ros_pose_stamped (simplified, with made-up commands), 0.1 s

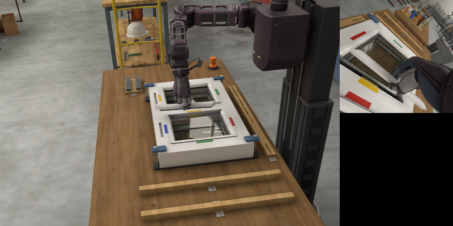R 427 91 965, -1 -17 -99, 7 98 -17, 14, tips 13 25 105, 20 51 106, 5 52 106, -8 36 47, -18 35 43. Base. Camera 595 1303 1675, -7 -85 -52, -99 12 -5
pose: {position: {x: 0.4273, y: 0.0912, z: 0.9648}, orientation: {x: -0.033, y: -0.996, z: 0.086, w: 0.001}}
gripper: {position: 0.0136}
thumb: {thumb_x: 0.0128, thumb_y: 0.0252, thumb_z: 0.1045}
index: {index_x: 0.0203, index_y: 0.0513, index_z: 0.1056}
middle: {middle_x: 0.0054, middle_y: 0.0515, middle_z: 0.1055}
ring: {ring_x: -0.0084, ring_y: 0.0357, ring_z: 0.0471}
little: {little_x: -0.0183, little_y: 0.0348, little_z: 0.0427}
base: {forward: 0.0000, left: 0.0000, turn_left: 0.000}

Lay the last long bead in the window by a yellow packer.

pose: {position: {x: 0.4177, y: 0.1064, z: 0.9496}, orientation: {x: -0.002, y: -0.996, z: 0.085, w: -0.001}}
gripper: {position: 0.0005}
thumb: {thumb_x: 0.0136, thumb_y: 0.0365, thumb_z: 0.1007}
index: {index_x: 0.0191, index_y: 0.0446, index_z: 0.1035}
middle: {middle_x: 0.0051, middle_y: 0.0457, middle_z: 0.1032}
ring: {ring_x: -0.0086, ring_y: 0.0355, ring_z: 0.0470}
little: {little_x: -0.0180, little_y: 0.0349, little_z: 0.0426}
base: {forward: 0.0001, left: 0.0000, turn_left: 0.000}
